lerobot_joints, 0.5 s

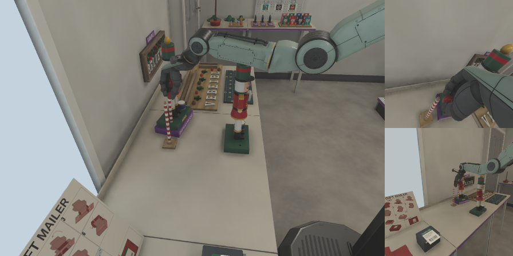R joints 11 44 52 -11 -58 36, 858 -156 266, 13 15 -98, 76 -65 0, 16, tips 19 38 148, 31 71 149, 8 75 149, -13 52 67. Torso joints 841. Base. Camera 574 656 739, 19 -77 -61, -98 -21 -3
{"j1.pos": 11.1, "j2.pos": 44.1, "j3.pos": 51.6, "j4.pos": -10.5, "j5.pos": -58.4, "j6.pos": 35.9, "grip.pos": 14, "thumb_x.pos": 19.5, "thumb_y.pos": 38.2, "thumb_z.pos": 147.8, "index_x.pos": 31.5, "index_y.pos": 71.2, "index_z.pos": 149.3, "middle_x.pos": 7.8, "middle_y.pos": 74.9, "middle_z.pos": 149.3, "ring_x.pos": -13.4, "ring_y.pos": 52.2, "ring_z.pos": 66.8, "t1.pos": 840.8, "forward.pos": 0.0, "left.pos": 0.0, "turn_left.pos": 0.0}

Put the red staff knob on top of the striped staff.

{"j1.pos": 9.9, "j2.pos": 47.0, "j3.pos": 46.0, "j4.pos": -11.7, "j5.pos": -55.9, "j6.pos": 37.9, "grip.pos": 1, "thumb_x.pos": 20.6, "thumb_y.pos": 53.2, "thumb_z.pos": 143.1, "index_x.pos": 29.7, "index_y.pos": 63.7, "index_z.pos": 146.6, "middle_x.pos": 7.5, "middle_y.pos": 67.4, "middle_z.pos": 146.2, "ring_x.pos": -13.4, "ring_y.pos": 52.3, "ring_z.pos": 66.9, "t1.pos": 840.8, "forward.pos": 0.0, "left.pos": 0.0, "turn_left.pos": 0.0}
